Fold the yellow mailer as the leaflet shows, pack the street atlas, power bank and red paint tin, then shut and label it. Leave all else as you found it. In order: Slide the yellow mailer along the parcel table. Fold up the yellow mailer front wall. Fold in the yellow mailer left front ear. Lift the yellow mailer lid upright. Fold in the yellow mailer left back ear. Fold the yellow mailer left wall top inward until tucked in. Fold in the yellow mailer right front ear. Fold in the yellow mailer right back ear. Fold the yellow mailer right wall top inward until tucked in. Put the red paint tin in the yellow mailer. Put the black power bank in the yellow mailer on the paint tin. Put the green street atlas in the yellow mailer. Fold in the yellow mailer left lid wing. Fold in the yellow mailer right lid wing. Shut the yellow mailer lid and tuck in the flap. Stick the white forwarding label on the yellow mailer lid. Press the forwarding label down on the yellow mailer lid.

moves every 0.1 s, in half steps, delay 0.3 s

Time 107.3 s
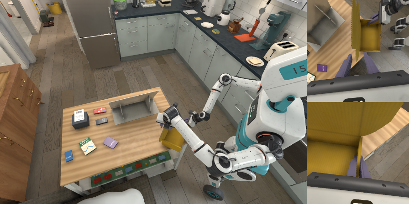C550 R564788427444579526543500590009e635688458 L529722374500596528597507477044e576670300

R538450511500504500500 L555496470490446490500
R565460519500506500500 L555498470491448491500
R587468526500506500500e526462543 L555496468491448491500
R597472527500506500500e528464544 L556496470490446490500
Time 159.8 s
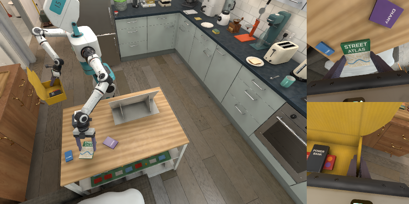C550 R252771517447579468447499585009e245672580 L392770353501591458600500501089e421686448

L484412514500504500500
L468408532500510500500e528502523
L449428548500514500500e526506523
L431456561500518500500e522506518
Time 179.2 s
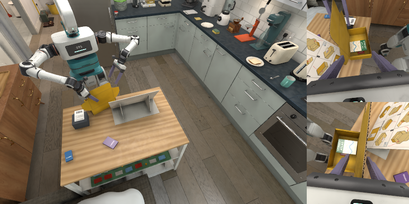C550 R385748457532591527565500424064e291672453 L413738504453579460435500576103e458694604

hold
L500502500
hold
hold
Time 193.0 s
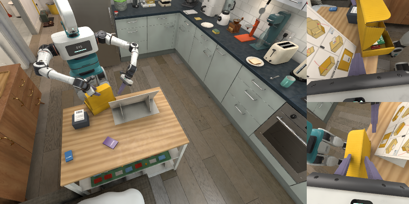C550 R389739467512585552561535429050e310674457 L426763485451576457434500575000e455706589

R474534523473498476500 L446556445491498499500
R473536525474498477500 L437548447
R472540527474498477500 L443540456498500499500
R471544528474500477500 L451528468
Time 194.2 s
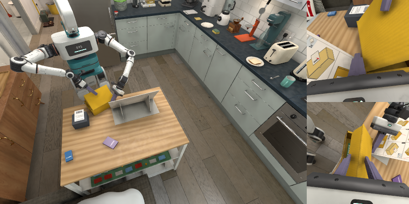C550 R375759482551586506563467430051e280665454 L407782468452570448434510574000e447719576

Re500512500
hold
R500502500
hold
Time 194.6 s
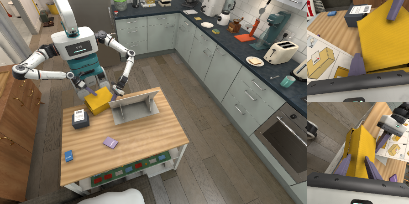C550 R372767485558581498560456433051e275679452 L407782468452570448434510574000e447719576

R497506500504500505504e503498500
R497512500512498514500e510490500
R496516502521498519500e519484501
R496514502524500522500e517486500
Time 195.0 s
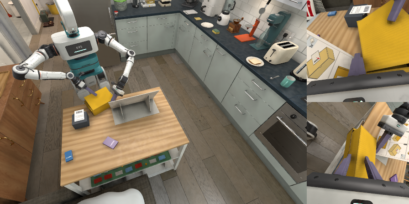C550 R372768485557582499560457433050e275679452 L407782468452570448434510574000e448719576

R496516502524500522500e522498500
R496518502522500520500
R498520503522500520500
R499522502521500519500
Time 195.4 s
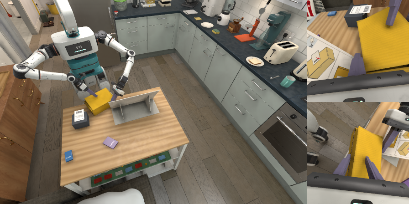C550 R371770486546588512565475428055e278676452 L407782468452570448434510574000e447719576

R500520503517500514500
R500510503509500509500
hold
hold
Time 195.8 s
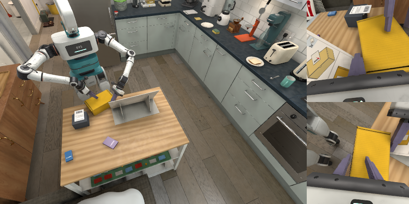C550 R371774486533591526567497426054e283678451 L407782468452570448434510574000e447719576

R498476499500500497481 L516462509501498498500
R493450495496498495500 L532424520507496497500
R488456486491498489500 L536416542515498493500
R477480474485498480500e436482504 L530430565522502489500
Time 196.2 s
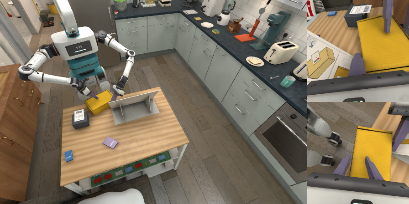C550 R371774486531591528567500426055e285680451 L407782468452570448434510574000e447719576

R461494458477496467500e400498511 L528450583525508486500
R449496447469494457500e358538525 L529466595526512484500
R445496442464494453500 L529478605525516481500
R444494441463494452500 L525484600524516483500
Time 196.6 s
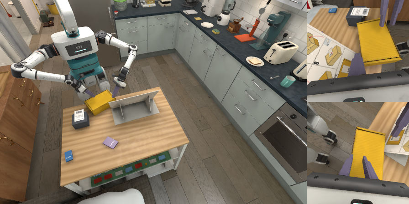C550 R365767480545587518567480429036e269675453 L416764481458581458435505576000e455705584

R444492441464494450500 L517492563517510490500
R444492444466496454500
R455496456472496466500 L499502502
R469496471480496476500
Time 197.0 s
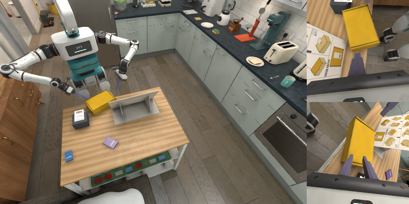C550 R354766469570571501558444441036e243684461 L421760500465590474442501581000e457699591

R474496477485498480500
R476496478487498481500
R474496474485500480500
R461494461477498470500
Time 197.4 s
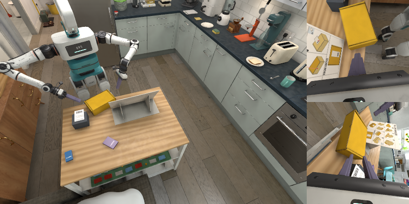C550 R345764461586551492543421456036e225690475 L421760501465591476443500582000e457698591

R447492453470496462500
R460494470478496472500 L500500500
R485496490
R501498498500500497500
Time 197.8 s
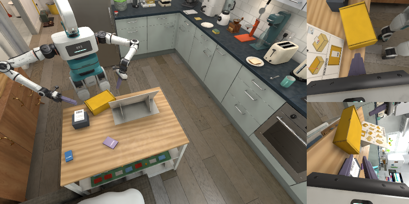C550 R338763454594532488527409469036e222691479 L421760501465591476443500582000e457698591

hold
hold
hold
hold
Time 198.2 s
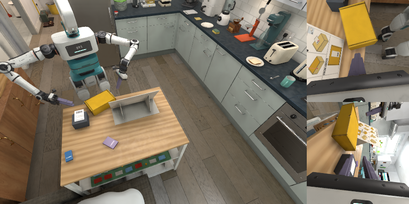C550 R334762451597522487519405476036e222692479 L421760501465591476443500582000e457698591

R513534492 L500500500500500500540
R524564483 L500500500500500500540
R528556478 L500500500500500500540
R527532475 L500500500500500500540
R529518476 L500500500500500500540
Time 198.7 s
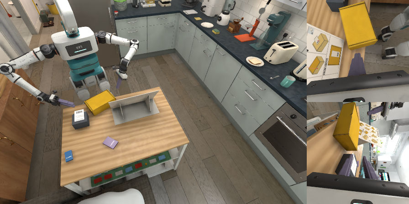C550 R336768450597522487519405476036e224694477 L421760501465591476443500582000e457698591

R529514476 L500500500500502500528
R519506484
hold
hold
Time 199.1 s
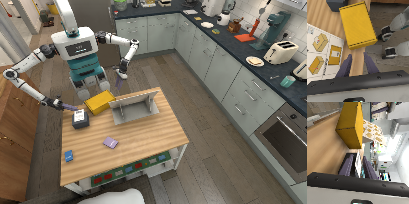C550 R342775445597522487518405476036e232701471 L421760501465591476443500582052e457698591

hold
R500502500500500500464
hold
hold
hold
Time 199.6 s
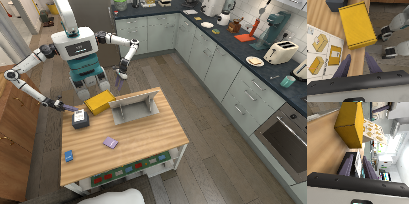C550 R344775443597522487519405476036e234702470 L421760501465591476443500582053e457698591

hold
hold
hold
hold
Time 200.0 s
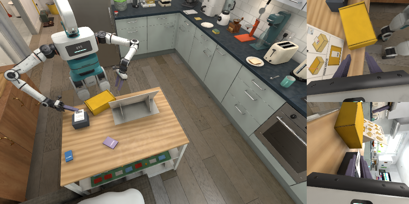C550 R344775443597522487519405476004e234702470 L421760501465591476443500582053e457698591

R499506502
R500496500505500506500
R501480498510500507500
R501466496516500509500
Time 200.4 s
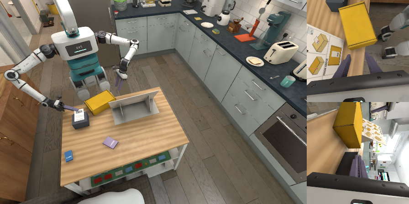C550 R344774443597520487517404476001e234702470 L421760501465591476443500582053e457698591

R502456494520500509500
R501444496
R501436498506498502500
R504438508
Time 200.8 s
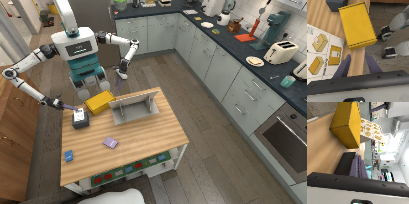C550 R344770443596525488520407469000e232698471 L421760501465591476443500582053e457698591

R510446521500496500500
R525466542500488500500
R544486560500482500500
R556498573500478497500
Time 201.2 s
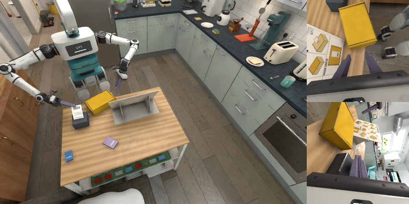C550 R344757443595529490523410463000e226692475 L421760501465591476443500582053e457698591

R562502582500474497500
R563504585500474500500e551506458
R561504584500474500500e558500455
R561502584500474500500e561502457
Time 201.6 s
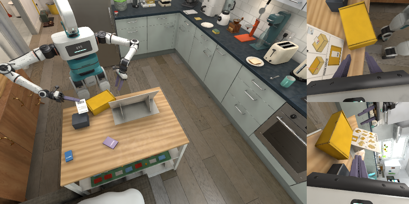C550 R353752455596528502527410467000e228692472 L421760501465591476443500582053e457698591

R557504579500476500500e563504461
R535502548500486500500
R511502515
hold
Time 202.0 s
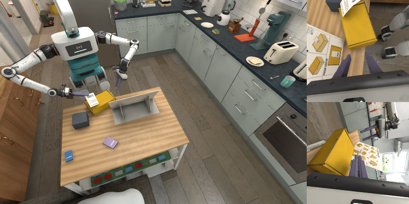C550 R367753473594528521533410473000e241693463 L421760501465591476443500582053e457698591

hold
hold
hold
R500522500 L461502483507492505500
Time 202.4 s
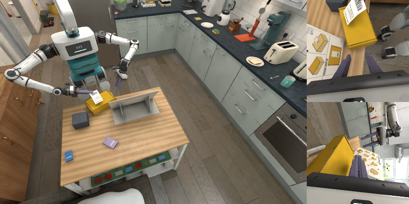C550 R371754480592528526534410475000e246694460 L421760501465591476443500582053e457698591

R500544500 L424502466510486510500
R496550502 L409504459513484509500
R493542507 L412506458513486509500
R491540509 L418512453507490507500
R491538509499500502500 L424516445502494504500
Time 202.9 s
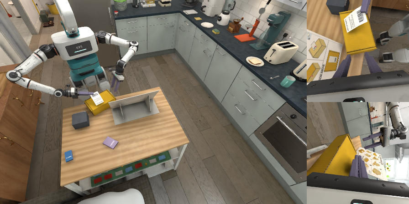C550 R371760480592528526534410475000e247697460 L410760496463590479438493578053e456699585

R491536509 L429520438
R493532507 L430520436
R495518504 L435522440
R499506502 L443520448
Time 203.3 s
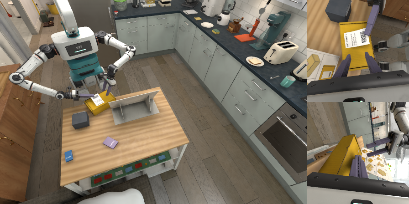C550 R370768482592528526535410475000e248703461 L393763485460590481433486573053e451703569

L464522468
L486524485
L498530496
L500532500
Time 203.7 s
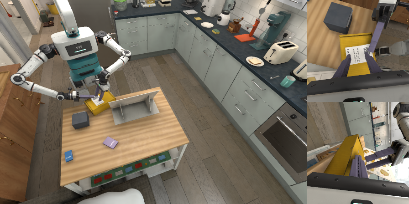C550 R369772482592528526535410475000e248705461 L379768473460590481434486573053e442706553

L500520500
hold
hold
hold
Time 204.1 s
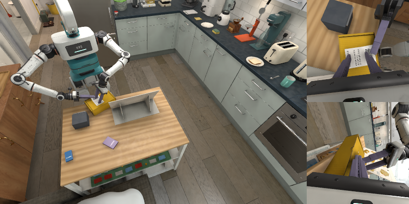C550 R369772482592528526535410475000e249705461 L378773472460590481433486573052e439709552

R500498500500500500510
hold
R501498498
R500496500
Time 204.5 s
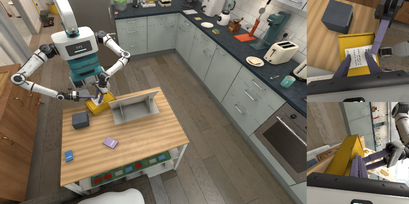C550 R369772482592528526535410475000e249705461 L378773472461590480433487573052e440709552

hold
R497498498
R483496503
R468494507
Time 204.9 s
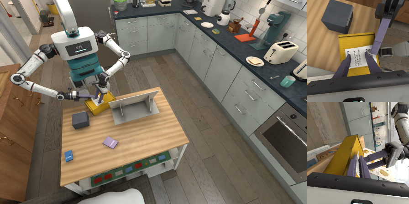C550 R369771483592528526535410475010e248705461 L378773472461590480433487573053e440709552

R455490498
R448486483
R434480466
R427478459 L500504500
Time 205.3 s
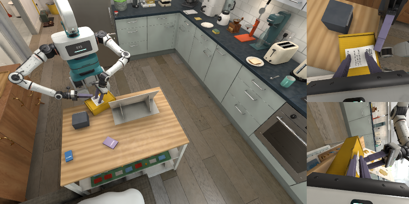C550 R364770483592528526535410475010e245703463 L378773472461590480433487573053e440709552

R452486471 L498494503500500497500
L490484510495500494500
L477480526490500490500e516480511
L465484539486500488500
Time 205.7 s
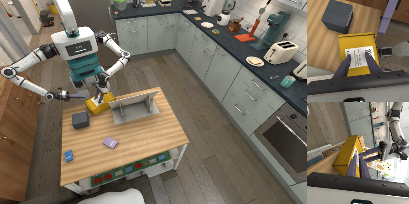C550 R350765476592528526535410475010e235695467 L378773472461590480433487573053e440709552

R500500500 L471496531489502492500
L485510514495502497500
L495526507
L497534505500500500500
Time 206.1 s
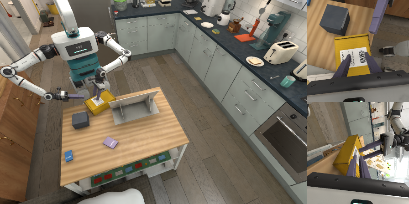C550 R349765476592528526535410475010e234694468 L372770479468590472433499574053e443706555

L499524502
hold
hold
hold
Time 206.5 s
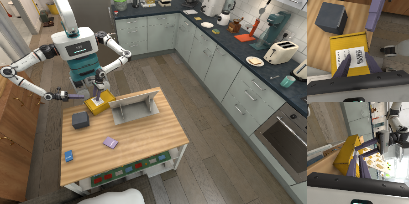C550 R349765476592528526535410475010e234694468 L372775479469590471433500574053e442708555

hold
hold
R500500497
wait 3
R485476482503502492540 L505478503502500501517
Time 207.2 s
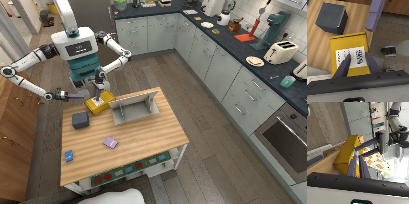C550 R349765476592528526535410475010e234694468 L372775479469590471433501574053e442708555

R471452468504506483540 L514454508
R464442465503508478540 L537452516
R467446467503508478540 L562472531
R480468479502504487540 L583480538
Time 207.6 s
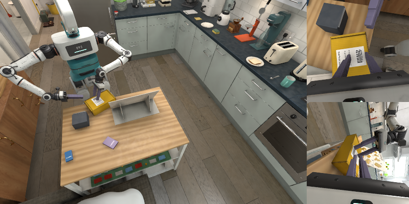C550 R347762473594524525531409474010e233693469 L373771480469590471433500574053e443707556

R495488494501500496526 L593482545
L596482547
L597482546
L597482546
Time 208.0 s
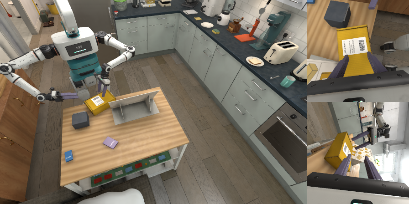C550 R341753468597512522519406471060e227692474 L387765487469590471433500574070e450703566

L590482543
L555490526e507484539
L519498508
hold
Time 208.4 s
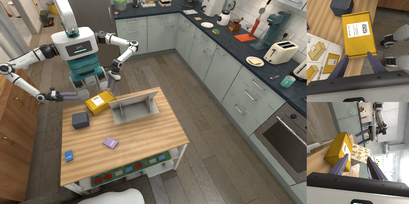C550 R341753468597512522519406471070e227692474 L409761497468590471433500574070e456699585

L500500500
R500500500
hold
hold
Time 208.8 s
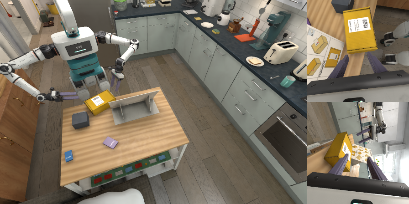C550 R341753468597512522519406471070e227691474 L413760499468590471433500574070e457697590

hold
hold
hold
hold
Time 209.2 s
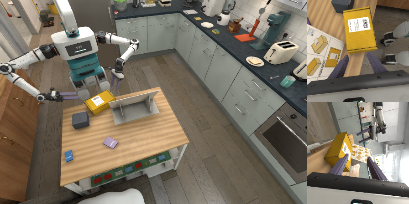C550 R341753468597512522519406471070e227691474 L413760499468590471433500574070e457697590

hold
hold
hold
hold
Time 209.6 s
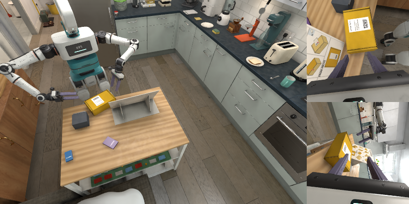C550 R341753468597512522519406471070e227691474 L413760499468590471433500574070e457697590

done
